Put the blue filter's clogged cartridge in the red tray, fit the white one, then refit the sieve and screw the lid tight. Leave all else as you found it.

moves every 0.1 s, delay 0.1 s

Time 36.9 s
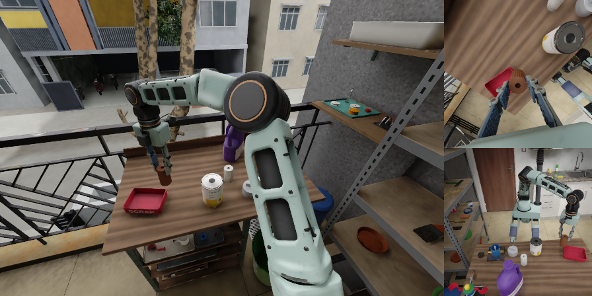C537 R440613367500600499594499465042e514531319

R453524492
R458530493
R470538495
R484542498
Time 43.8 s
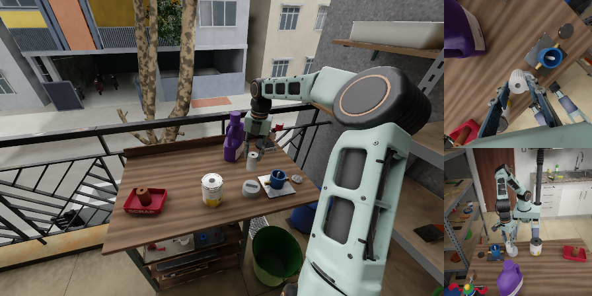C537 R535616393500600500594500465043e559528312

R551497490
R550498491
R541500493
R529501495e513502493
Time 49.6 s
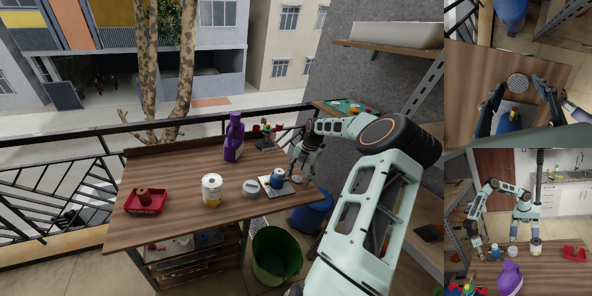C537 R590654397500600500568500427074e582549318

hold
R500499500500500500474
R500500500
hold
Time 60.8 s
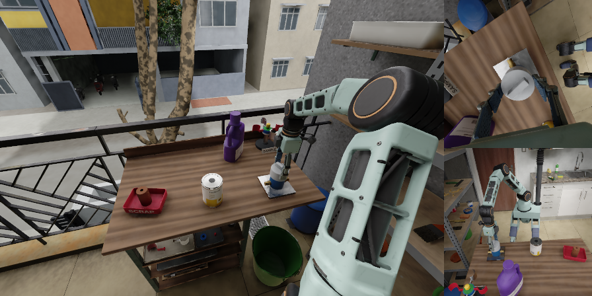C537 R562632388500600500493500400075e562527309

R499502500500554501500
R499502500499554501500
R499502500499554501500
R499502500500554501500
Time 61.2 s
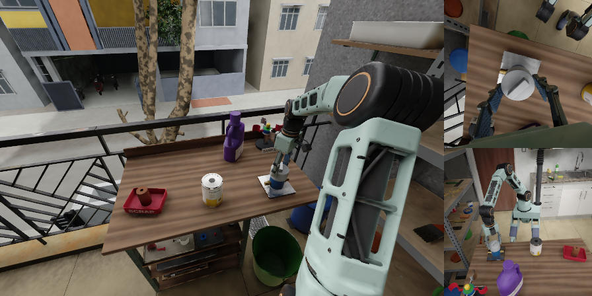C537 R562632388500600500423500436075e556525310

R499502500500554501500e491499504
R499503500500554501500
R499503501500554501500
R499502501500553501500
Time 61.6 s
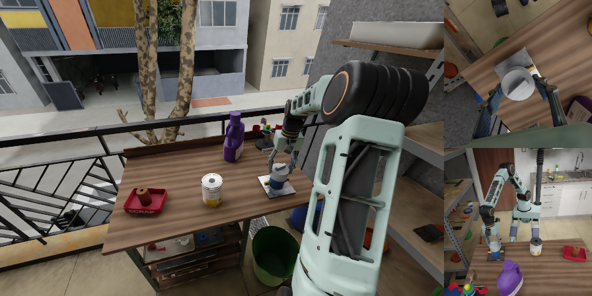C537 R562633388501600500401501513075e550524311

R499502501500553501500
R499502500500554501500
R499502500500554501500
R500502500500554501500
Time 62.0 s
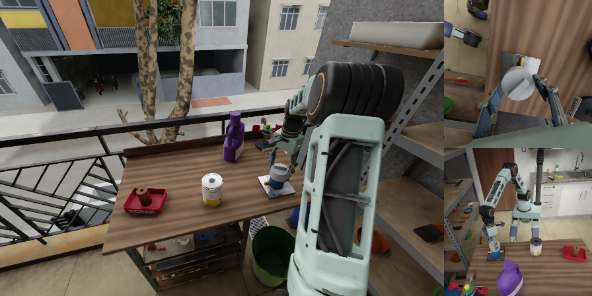C537 R562633388501600500441501581075e544524313

R500502500501553501500
R500502500501553501500
R500502500501554501500
R500502500501554500500e490501503
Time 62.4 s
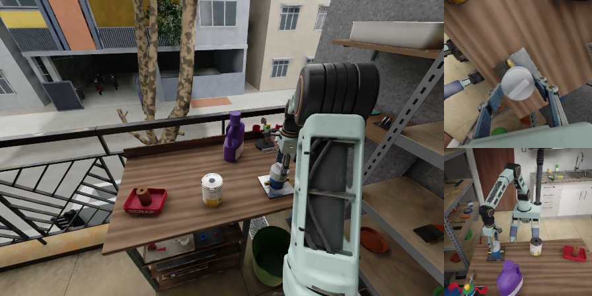C537 R562633388500600499517501598075e539525314

R500502500501554500500
R500502500501554500500
R500502500501553500500
R500502500501550500500
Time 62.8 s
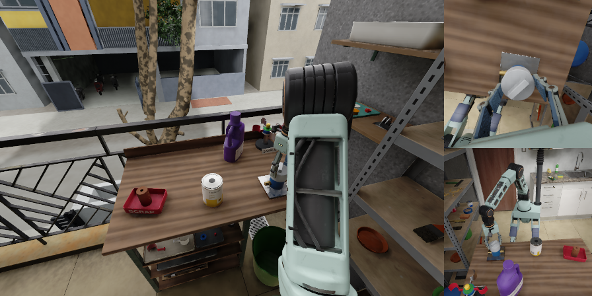C537 R562633388499600499584501555075e534525316

R500502500500545499500
R500502500500538499500
R500502500500532499500
R500502500500519499500
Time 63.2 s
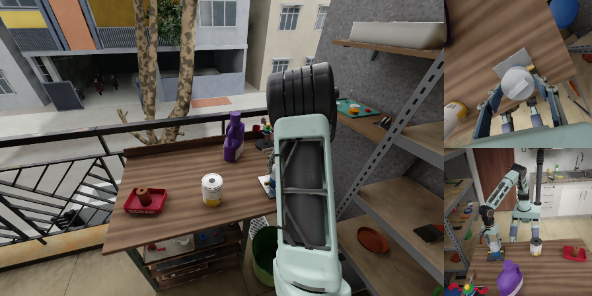C537 R562633388499600500600501490075e529527317

R500502500500507499500
hold
hold
R500502500500500499515
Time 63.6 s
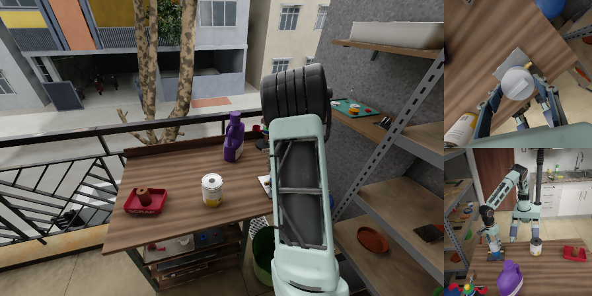C537 R562633388499600500596501473075e528527317

hold
hold
hold
R500500500500497500500
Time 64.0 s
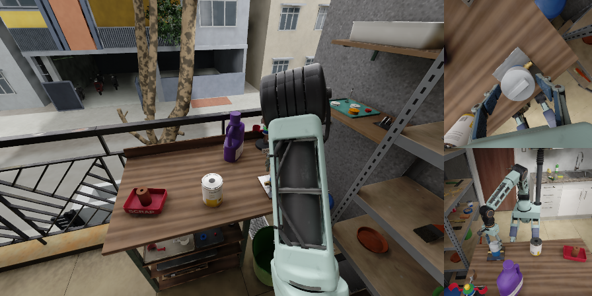C537 R562634388500600500596500473090e527527317

R500500500500486500500
R500499500500474500500
R500499500500464500500
R500500501500458500500
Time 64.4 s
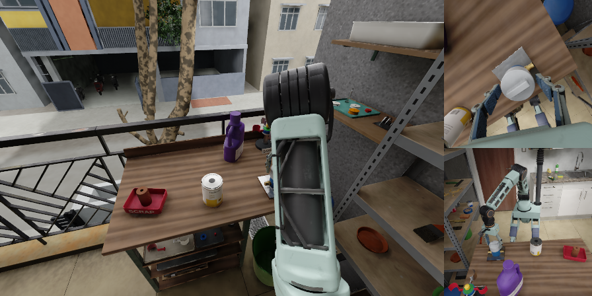C537 R562634388500600500600500494091e529527317

R500500501500453500500
R500500500500449500500
R500499500500446500500e516497495
R500500500500446500500
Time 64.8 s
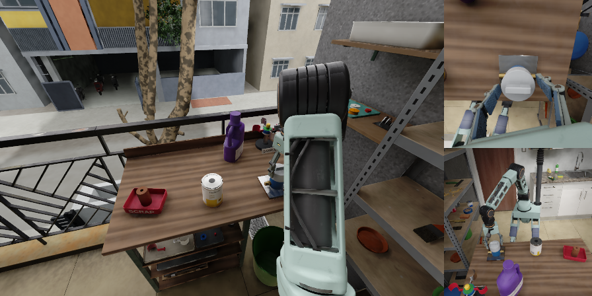C537 R562634388500600500580500560091e534525315

R500499500500447500500
R499500500500447500500
R500500500500447500500
R500500500499446500500
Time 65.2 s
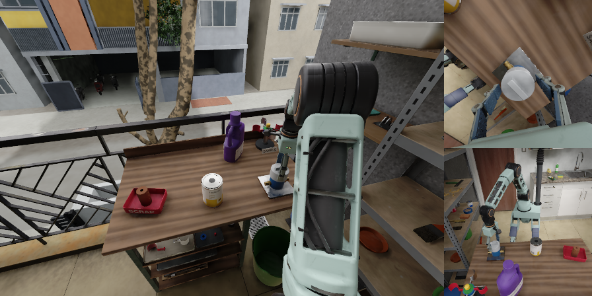C537 R562633388500600500510500600091e540524314

R500500500499446500500
R500500500500447501500
R501500500500447501500
R500500500500446500500
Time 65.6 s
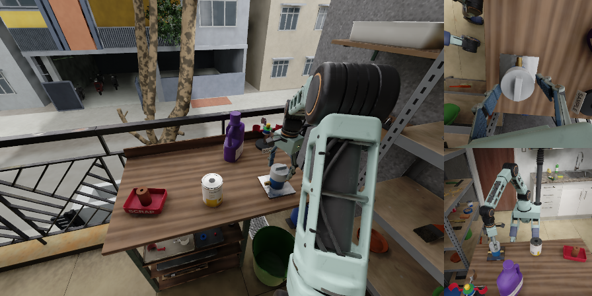C537 R562633388500600500434500575091e545524312

R500501500500446500500
R500500499500446500500
R500500500500447500500
R500500500500447500500e517502497
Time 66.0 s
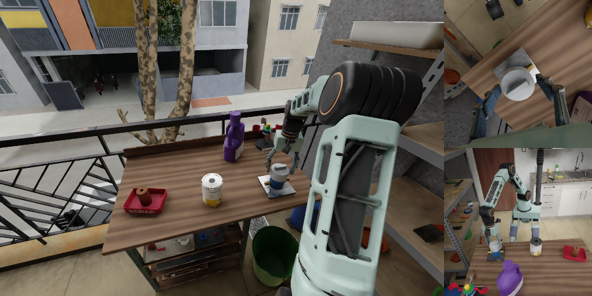C537 R562633388500600500400500502091e551524311

R500500500500447500500
R500500500500446500500
R499500500500446500500
R500500500500446501500
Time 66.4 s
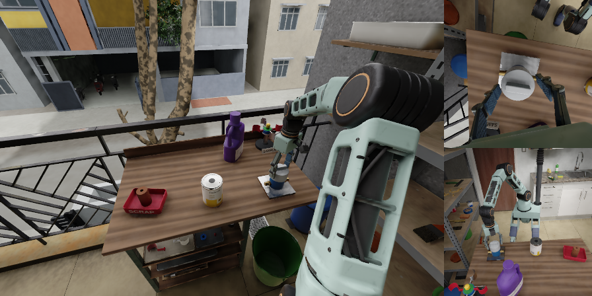C537 R562633388500600500430500428091e557526310

R501500500500446501500
R500500500501446500500
R500500500501446500500
R500500500500447500500
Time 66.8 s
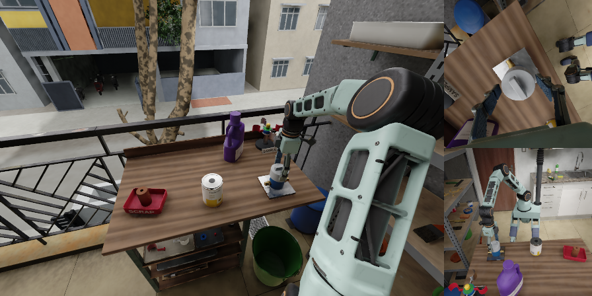C537 R562633388500600500506500400091e563527309

R500500500500446500500
R500501500500447500500
R500501500500451500500
R500500500500457500500
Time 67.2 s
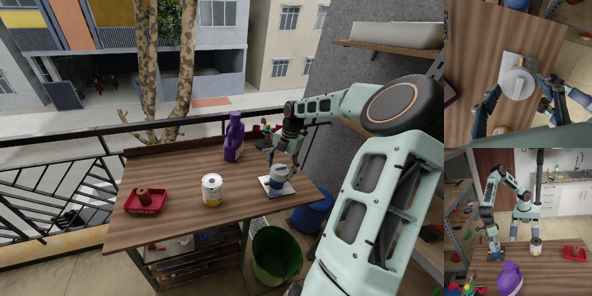C537 R562633388500600500577500436091e570530308

R500500500501473500500
R500500500500487501500
hold
R500500500500499500500
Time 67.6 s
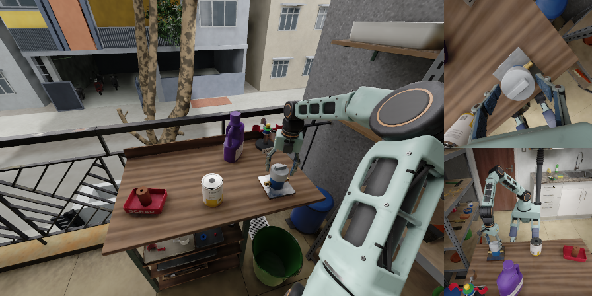C537 R562633388500600500597500476091e573532308

hold
R500500500500501500460
R500500500500501500460e503502499
R500500500500500500460
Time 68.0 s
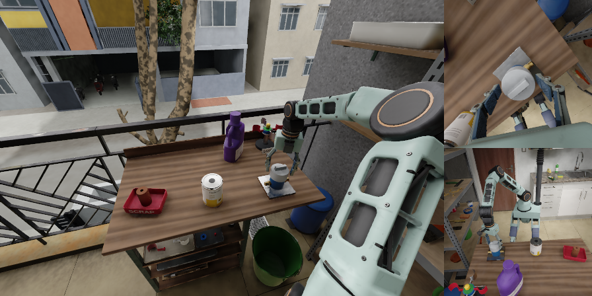C537 R562633388500600500597500477091e573532308

R500500500500500500460
R499500500500500500490
R499500500500500500490
R499500500500500500490
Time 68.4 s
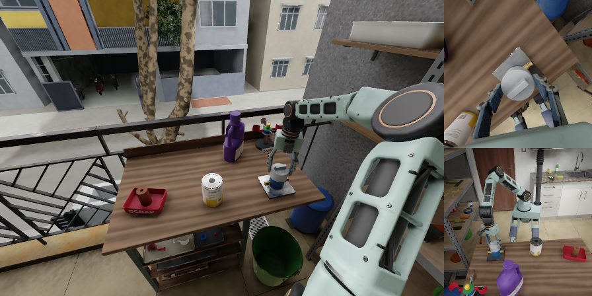C537 R562633388500600500597500477076e574532308

hold
R499501500500509500500
R499501500500525500500
R499501500500538500500
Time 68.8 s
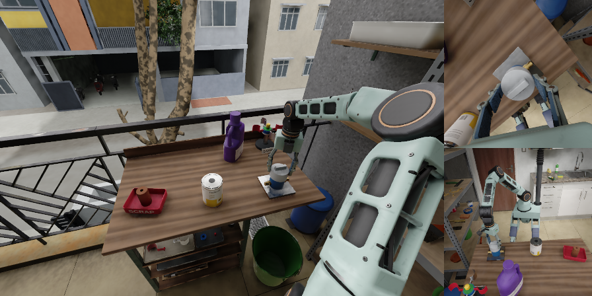C537 R562633388500600500596500472076e574532308

R499501500500545500500
R499501500500549500500
R499501500500553500500
R499501500499555500500
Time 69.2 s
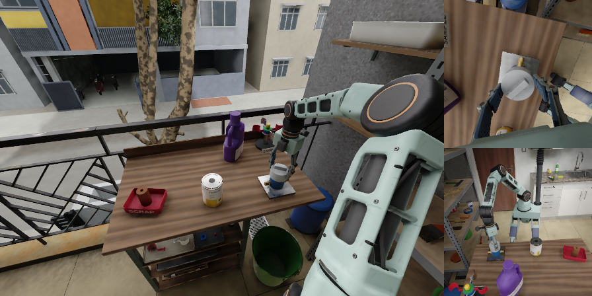C537 R562633388500600500559500419076e568529308

R499501500499555500500
R499501500499554500500
R499501500499554500500
R499501500499554501500
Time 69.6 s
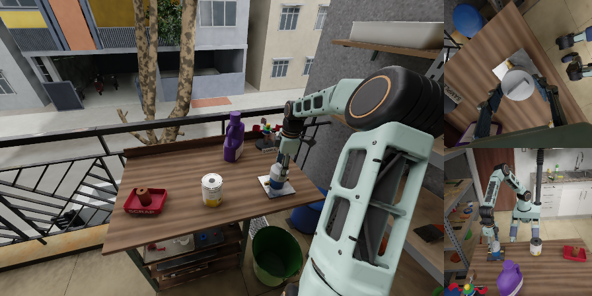C537 R562633388500600500479500402076e561526309

R499501500500555501500
R499501500499554501500
R499501501499555501500e491500504
R499502501500555501500
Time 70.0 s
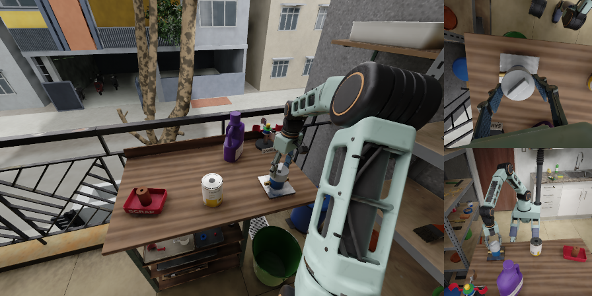C537 R562633388501600500414501449076e554525310

R499502501500555501500
R499503501500554501500
R499503500500554501500
R500504500500554501500
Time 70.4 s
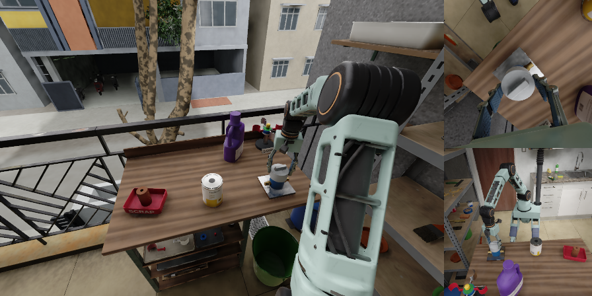C537 R562634388501600500405501531076e549524312

R500504500500555501500
R500505500500554501500
R499505500501554501500
R499505500501555500500
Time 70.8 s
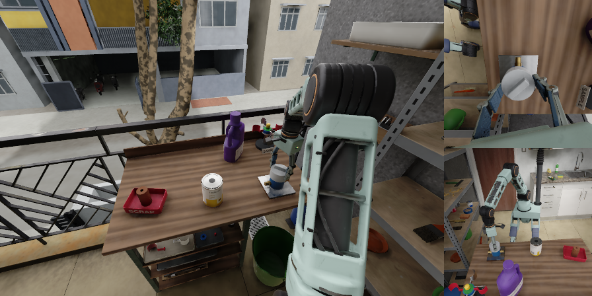C537 R562634388500600499458501591076e543525314

R499506500501555500500
R500506500501555500500
R500507500501554500500e491502503
R500507500501552500500
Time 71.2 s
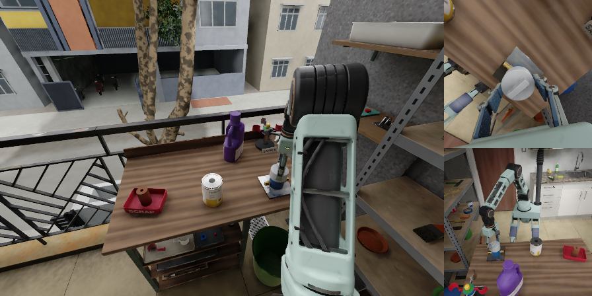C537 R562634388500600499540501591076e537525315

R499508500501551500500
R499508500501542499500
R499508500501528499500
R499508500500516499500
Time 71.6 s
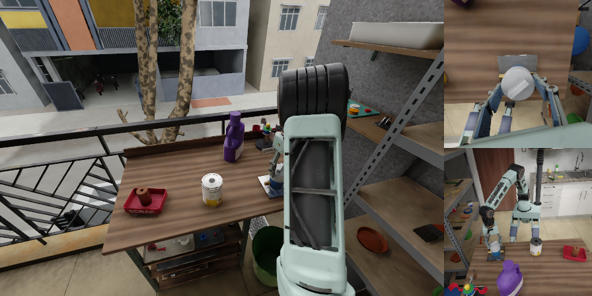C537 R562634388499600499591501541076e533526317

hold
hold
hold
R500504500500502500500
R500502500500500500525
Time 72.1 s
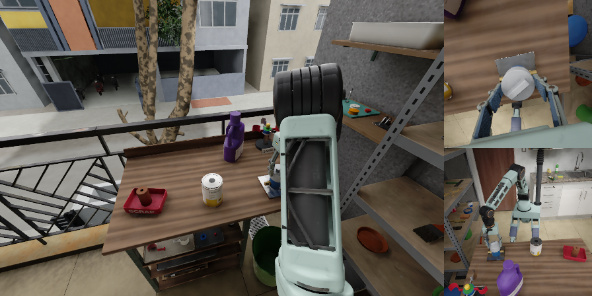C537 R562634388500600500595500531076e532526317

R499501500
hold
hold
hold
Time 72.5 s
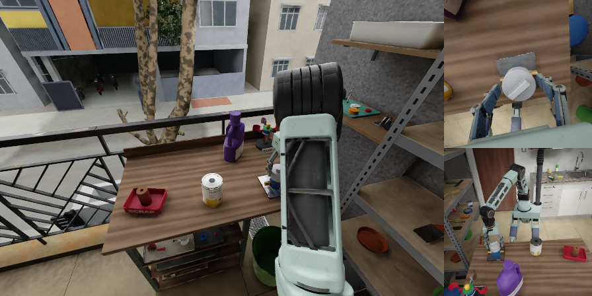C537 R562634388500600500595500531099e532526316

R501500500
R501499500
R500490500500499500500
R500479499500497500500
R499466497500495500500
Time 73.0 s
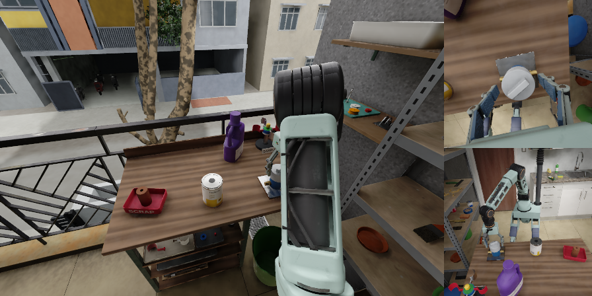C537 R562632388500600500595500531101e532525315

R498459492500494500500
R495461480500493500500
R493469470500493500500
R493480470500495500500
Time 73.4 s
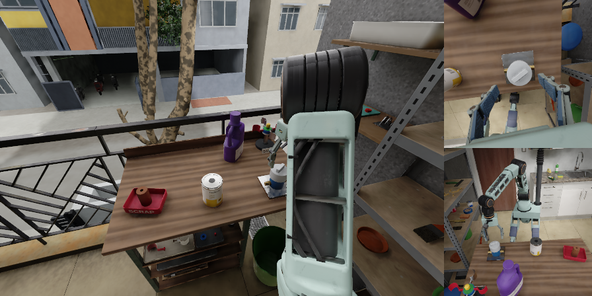C537 R561617384500600500592500540101e531519306

R494489477499497500500
R497496488
hold
hold
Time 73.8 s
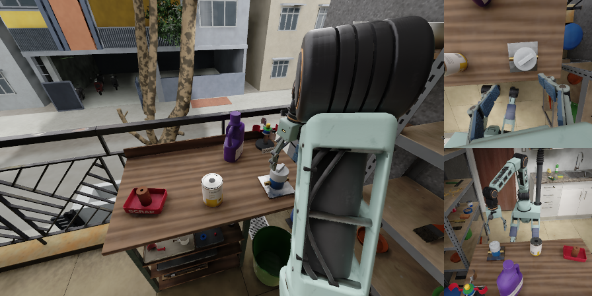C537 R559610374500600500590500544101e531513296

hold
hold
hold
hold
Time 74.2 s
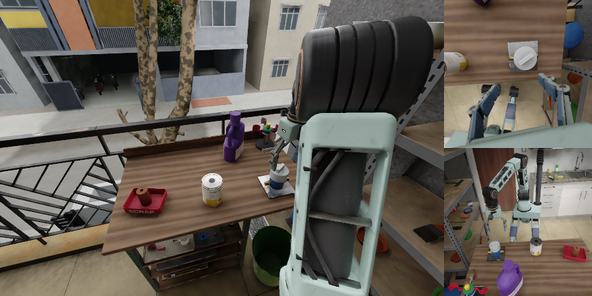C537 R559611374500600500590500544101e531513296

hold
hold
hold
hold
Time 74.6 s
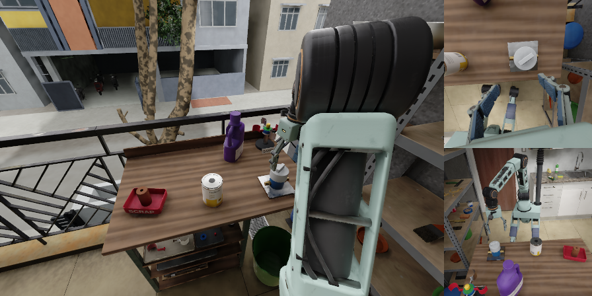C537 R559611374500600500590500544101e531513296

hold
hold
hold
hold
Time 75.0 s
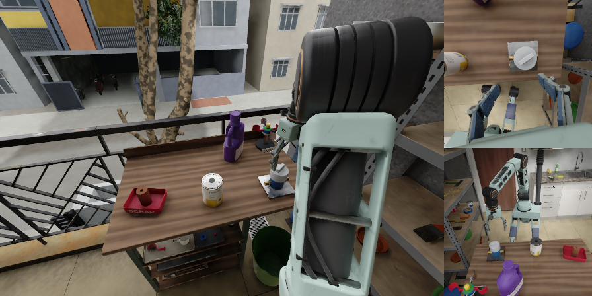C537 R559611374500600500590500544101e531513296

done
